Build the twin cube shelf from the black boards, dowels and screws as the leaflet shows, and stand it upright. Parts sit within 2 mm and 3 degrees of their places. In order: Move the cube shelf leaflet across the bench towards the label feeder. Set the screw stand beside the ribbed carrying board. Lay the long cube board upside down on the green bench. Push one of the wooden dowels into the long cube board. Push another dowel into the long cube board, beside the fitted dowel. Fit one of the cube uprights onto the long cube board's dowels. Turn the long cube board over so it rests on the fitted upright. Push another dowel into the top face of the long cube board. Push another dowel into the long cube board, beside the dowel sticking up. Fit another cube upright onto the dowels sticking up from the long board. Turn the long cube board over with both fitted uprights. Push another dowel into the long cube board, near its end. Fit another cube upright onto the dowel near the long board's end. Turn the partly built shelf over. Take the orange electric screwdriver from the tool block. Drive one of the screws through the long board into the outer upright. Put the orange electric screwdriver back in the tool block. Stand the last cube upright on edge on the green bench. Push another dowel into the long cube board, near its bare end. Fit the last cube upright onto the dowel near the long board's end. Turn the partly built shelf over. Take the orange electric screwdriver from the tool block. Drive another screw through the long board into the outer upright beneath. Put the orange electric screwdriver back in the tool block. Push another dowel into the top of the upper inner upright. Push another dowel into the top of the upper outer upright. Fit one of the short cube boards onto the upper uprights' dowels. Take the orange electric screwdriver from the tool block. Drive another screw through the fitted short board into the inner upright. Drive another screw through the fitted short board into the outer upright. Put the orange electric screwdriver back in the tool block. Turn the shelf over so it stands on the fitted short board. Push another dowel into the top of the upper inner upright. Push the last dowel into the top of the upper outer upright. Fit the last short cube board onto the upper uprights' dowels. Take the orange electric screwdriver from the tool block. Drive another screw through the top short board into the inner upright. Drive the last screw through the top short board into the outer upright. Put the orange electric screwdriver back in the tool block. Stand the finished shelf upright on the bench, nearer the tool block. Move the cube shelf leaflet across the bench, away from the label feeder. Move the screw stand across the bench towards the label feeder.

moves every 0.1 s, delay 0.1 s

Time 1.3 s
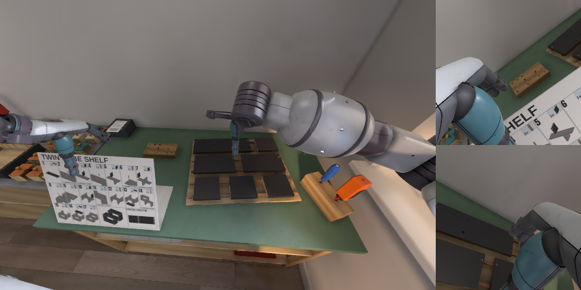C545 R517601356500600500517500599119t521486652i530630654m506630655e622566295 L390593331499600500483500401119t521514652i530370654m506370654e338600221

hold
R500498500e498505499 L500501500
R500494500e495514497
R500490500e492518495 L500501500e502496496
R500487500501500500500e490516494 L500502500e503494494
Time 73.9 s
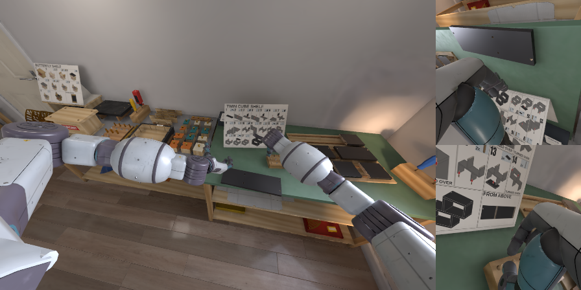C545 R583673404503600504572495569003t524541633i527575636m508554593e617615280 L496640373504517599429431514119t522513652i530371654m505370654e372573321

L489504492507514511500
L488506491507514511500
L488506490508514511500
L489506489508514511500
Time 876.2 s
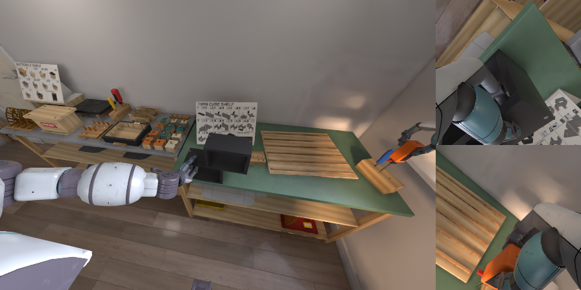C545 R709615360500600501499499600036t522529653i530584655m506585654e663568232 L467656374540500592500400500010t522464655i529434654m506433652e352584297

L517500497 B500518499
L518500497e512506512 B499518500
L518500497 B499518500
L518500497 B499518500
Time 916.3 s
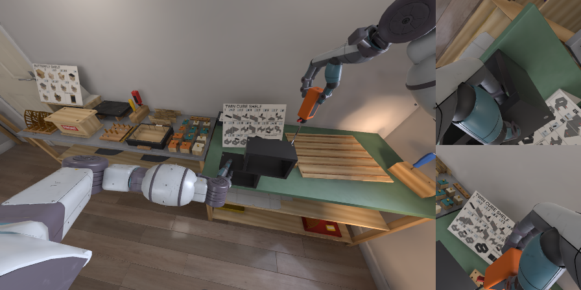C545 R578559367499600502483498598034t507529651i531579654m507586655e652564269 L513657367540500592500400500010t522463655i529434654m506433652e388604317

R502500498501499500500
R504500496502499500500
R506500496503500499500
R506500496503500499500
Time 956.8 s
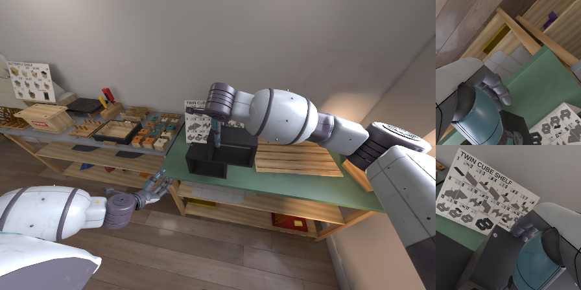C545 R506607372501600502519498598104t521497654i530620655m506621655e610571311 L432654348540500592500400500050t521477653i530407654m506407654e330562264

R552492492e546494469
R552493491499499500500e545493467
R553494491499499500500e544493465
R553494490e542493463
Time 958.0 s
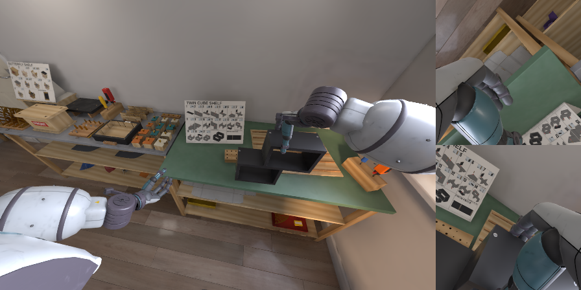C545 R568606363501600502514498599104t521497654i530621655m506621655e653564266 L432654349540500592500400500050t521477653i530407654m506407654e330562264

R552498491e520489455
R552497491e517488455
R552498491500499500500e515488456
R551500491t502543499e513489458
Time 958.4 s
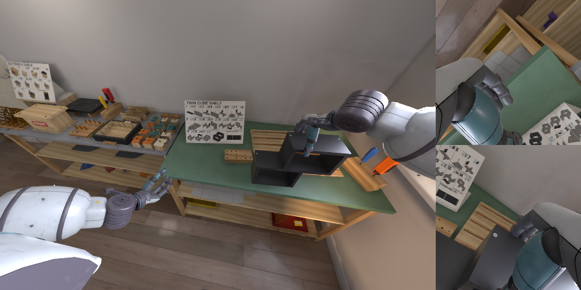C545 R590607359501600502513498599104t521497654i530621655m506621655e661560247 L432654349540500592500400500050t521477653i530407654m506407654e330562264

R549502491e510491463
R542502492500500500500e507491469
R533503494e505493476
R519504496500499500500e503496486
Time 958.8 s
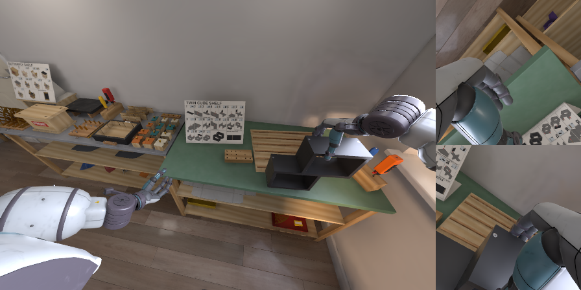C545 R608610356501600501512499599104t521497654i530620655m506621655e665556232 L432654349540500592500400500050t521477653i530407654m506407654e330562264

R509504498e501500494
R502500499e500501498
Re500499498
R499496499
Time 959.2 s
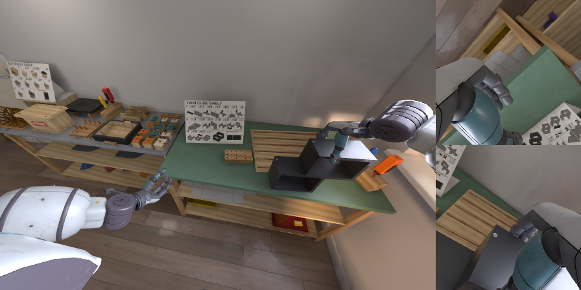C545 R613612355501600501511499599104t521497654i530620655m506621655e666556228 L432654348540500592500400500050t521477653i530407654m506407654e330562264

R499496499
hold
hold
hold
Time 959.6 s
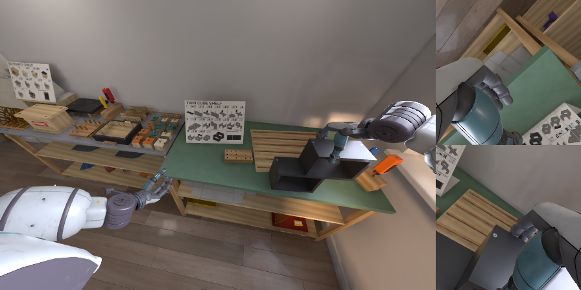C545 R613613356501600501511499599104t521497654i530620655m506621655e666556228 L432654349540500592500400500050t521477653i530407654m506407654e330562264

hold
R498494499t503543499i499470501
R497494498
hold
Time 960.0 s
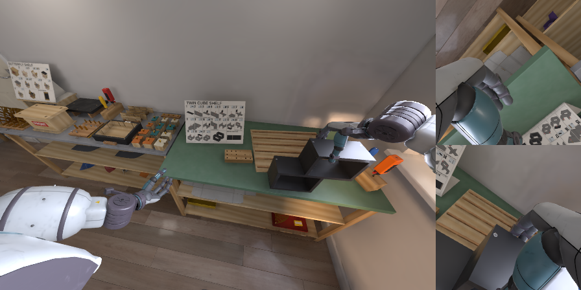C545 R612612356501600501511499599104t522497654i530620655m506621655e666556228 L432654349540500592500400500050t521477653i530407654m506407654e330562264

hold
hold
R499497500
R499499500
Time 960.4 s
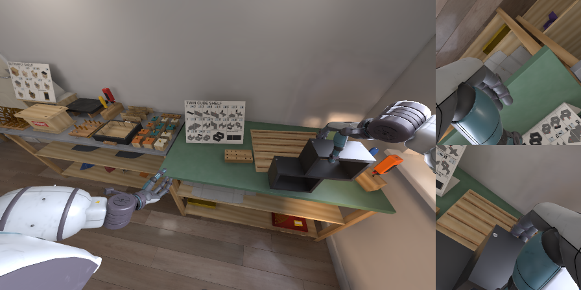C545 R612612355501600501511499599104t522496654i530620655m506621655e666556228 L432654349540500592500400500050t521477653i530407654m506407654e330562264

R499502499
R500504499
R500506499
R499505499
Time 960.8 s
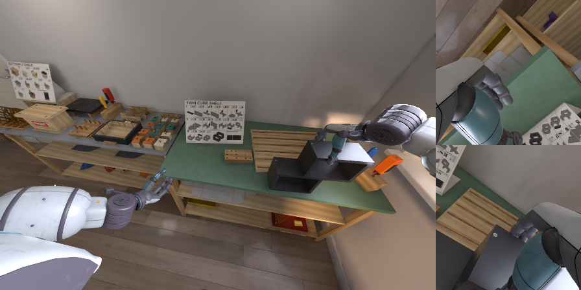C545 R612615356501600501511499599104t522496654i530620655m506621655e666557228 L432654349540500592500400500050t521477653i530407654m506407654e330562264

R499502499
R499498499
hold
Rt501544499
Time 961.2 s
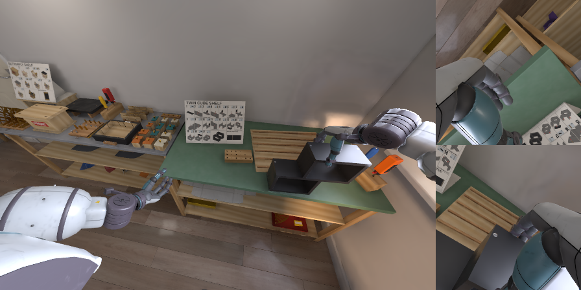C545 R612618356501600501511499599104t522496654i530620655m506621655e666557228 L432654349540500592500400500050t521477653i530407654m506407654e330562264

hold
hold
hold
hold
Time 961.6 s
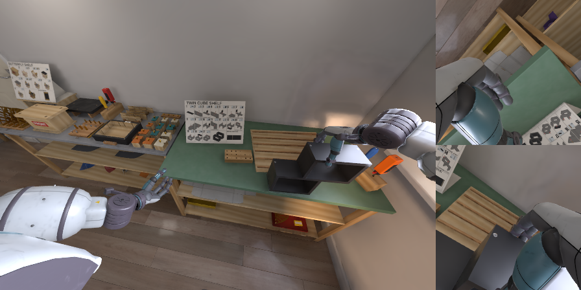C545 R612618355501600501511499599104t522496654i530620655m506621655e666557228 L432654349540500592500400500050t521477653i530407654m506407654e330562264

R499497499
R499498499
R499500499
R500499500
Rt500543499
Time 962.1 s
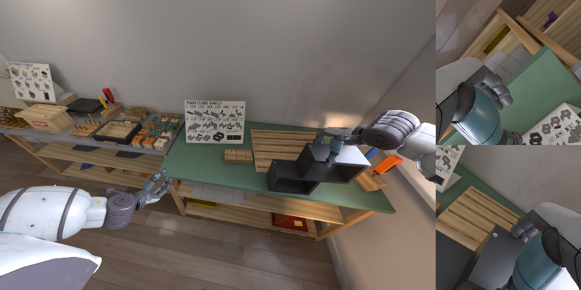C545 R612619355501600501511499599104t522496654i530620655m506621655e666558228 L432654349540500592500400500050t521477653i530407654m506407654e330562264

R499496499
hold
hold
hold
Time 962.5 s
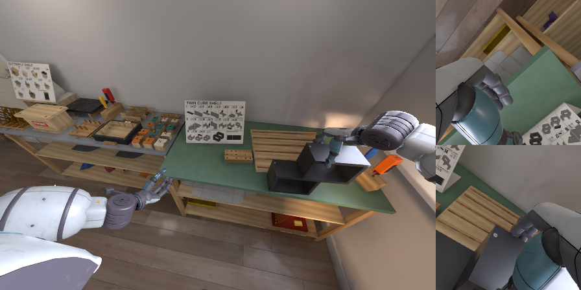C545 R612620356501600501511498599104t521496654i530620655m506621655e666558228 L432654349540500592500400500050t521477653i530407654m506407654e330562265

R499498499
R499500499
hold
R500500500
hold
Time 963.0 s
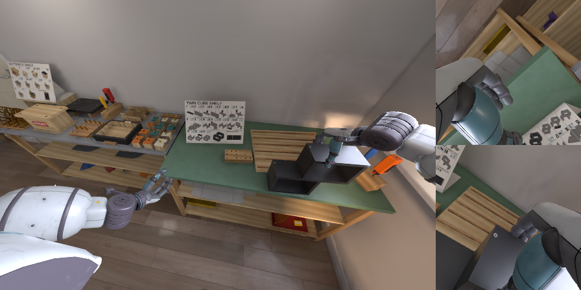C545 R612620356501600502511498599104t521496653i530620655m506620655e666558228 L432655349540500592500400500050t521477653i530407654m506407654e331562265

hold
R500503500500500500500t500522502i500485502m500492500
R499502500t500501500i500500501m500500501
R499501500t500500501i500501500m500501500
R499499500t500499500m500501500
R499498500i500499500
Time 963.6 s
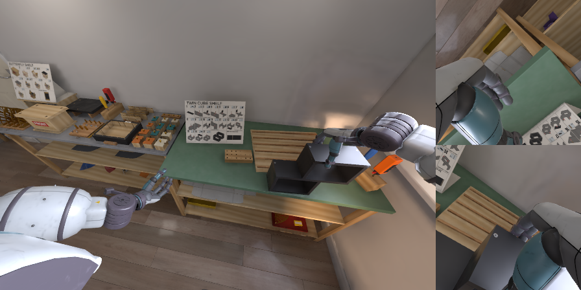C545 R612620356501600502511498599108t520493653i530622655m506622655e666558228 L432655349540500592500400500050t521477653i530407654m506407654e331562265

R500496500t501501500i500501500m500501500
R500492500t501497500i500504500m500505500
R500486499t501494499i500506499m500507500
R499480499i500505499
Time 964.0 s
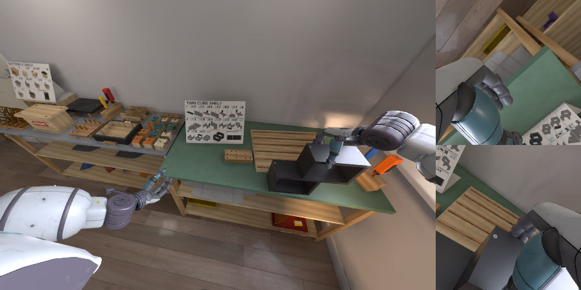C545 R612618356501600502511498599115t521490653i530625655m506625655e666557228 L432654349540500592500400500050t521477653i530407654m506407654e331562265

R500475500t500498499e501491500
R500472501e501490501
R500472501
R500478500
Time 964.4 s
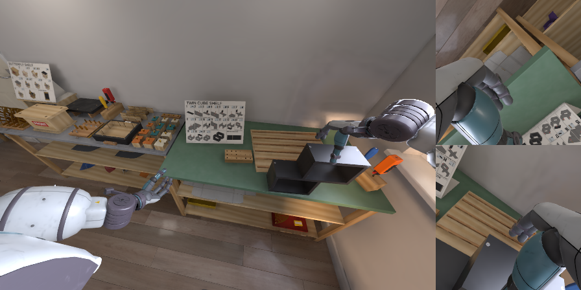C545 R612609355501600502511498599119t521487652i530629654m506629655e667555228 L432654349540500592500400500050t521477653i530407654m506407654e331562265

R500484500
R500492500
hold
hold
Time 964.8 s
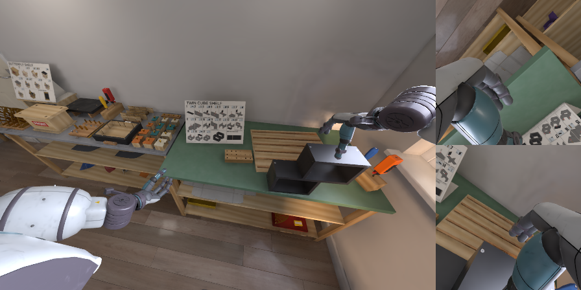C545 R612602355501600502511498599119t521487652i530629654m506629655e667553228 L432654349540500592500400500050t521477653i530407654m506407654e331562265

hold
hold
hold
R502500500
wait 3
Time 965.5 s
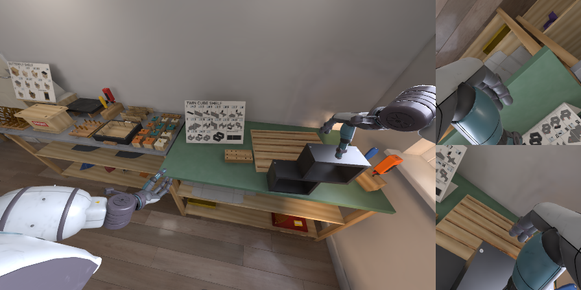C545 R612602355501600502511498599119t521487652i530629654m506629655e667553228 L432654349540500592500400500050t521477653i530407654m506407654e331562265

hold
B501501500
B503506500
R500500501 B507513500
R498500502 B510520500
B514526500
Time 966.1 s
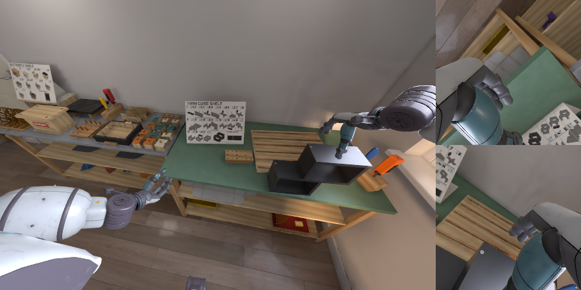C545 R612602356501600502511498599119t521487652i530629654m506629655e666553229 L432654349540500592501400500050t521477653i530407654m506407654e329562266

B516531499
B518535499
B519536499
B519535500
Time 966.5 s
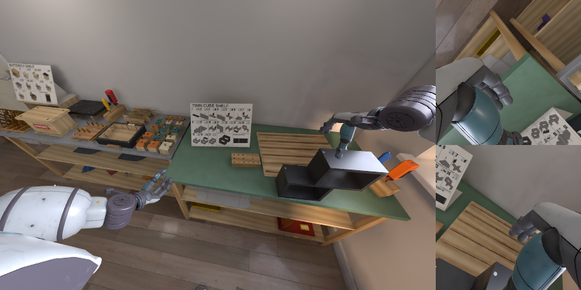C545 R612602356501600502511498599119t521487652i530629654m506629655e667553228 L432654349540500592500400500050t521477653i530407654m506407654e331562265

B517533500
B515529500
B512524500
B509517500
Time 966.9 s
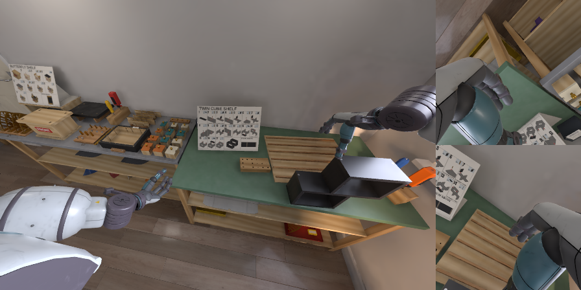C545 R612602355501600502511498599119t521487652i530629654m506629655e667553228 L433655348540500592500400500050t521477653i530407654m506407654e331562264

B506510500
hold
hold
hold
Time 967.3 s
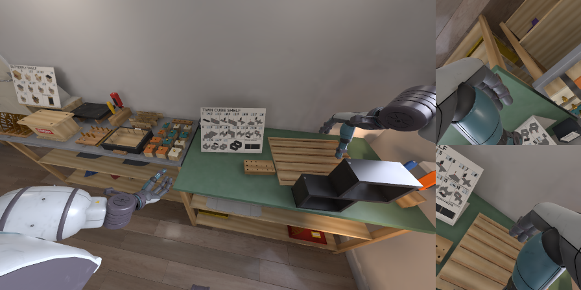C545 R612602355502600502511498599119t521487652i530629654m506629655e667553228 L433655349540500592500400500050t521477653i530407654m506407654e331562264

hold
hold
hold
hold
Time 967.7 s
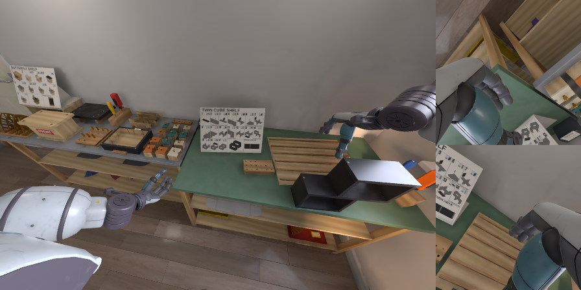C545 R612602356501600502511498599119t521487652i530629654m506629655e667553228 L432654349540500592500400500050t521477653i530407654m506407654e330562265

hold
hold
hold
hold
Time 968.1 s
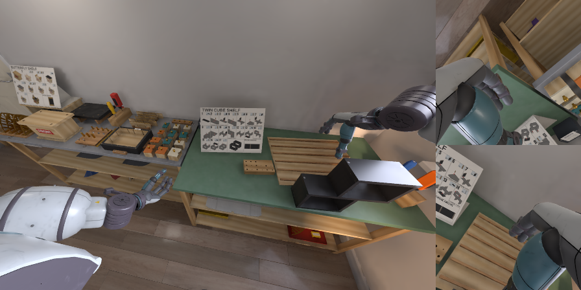C545 R612602356501600502511498599119t521487652i530629654m506629655e667553228 L432654349540500592500400500050t521477653i530407654m506407654e331562265

hold
hold
hold
hold
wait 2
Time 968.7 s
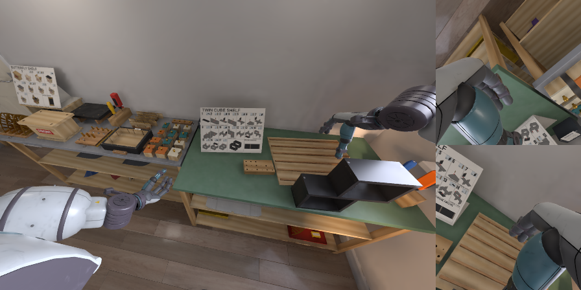C545 R612602356501600502511498599119t521487652i530629654m506629655e667553228 L432654349540500592500400500050t521477653i530407654m506407654e331562265

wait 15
L498498505501502500500
L496496511503504500500
L492492521505507501500
L490489529507510501500
L489485536509513502500
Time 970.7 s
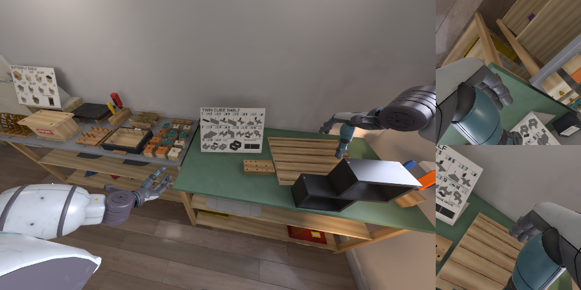C545 R612602356501600502511498599119t521487652i530629654m506629655e667553228 L431653353545497589500400497050t521477653i530407654m506407654e330560264

L491484539510515504500
L495481540511516506500
L498480539510516507500
L502480537510515508500
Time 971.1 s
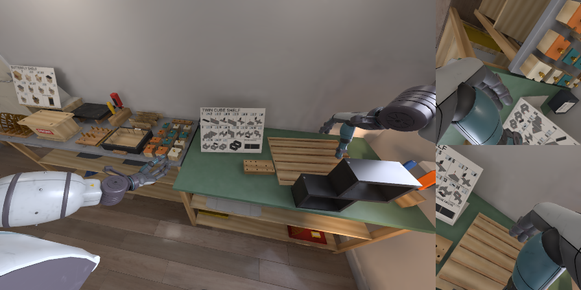C545 R612602356501600502511498599119t521487652i530629654m506629655e667553228 L429644370564488576504402480050t521477653i530407654m506407654e330558264

L505479536509515508500
L509478534509515509500
L510478532509514510500
L511480530508513509500
